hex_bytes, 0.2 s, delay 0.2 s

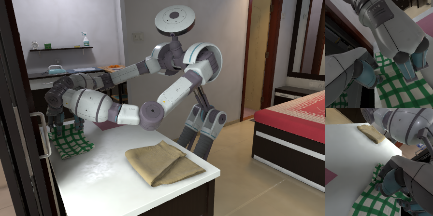R -484 462 1168, -2 100 -3, 60 -1 -80, 1, tips 23 51 151, 30 72 153, 7 72 153. L -569 463 1102, -4 100 -4, 71 0 -71, 0, tips 22 -49 152, 29 -69 154, 6 -70 153. Base. Camera 1394, -1 30 95, 100 3 0

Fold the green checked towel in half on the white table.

8238196B980280C80EFFF80080080080080080080080080081C80B6B5801802813FFF800800800800800800800800800800800800
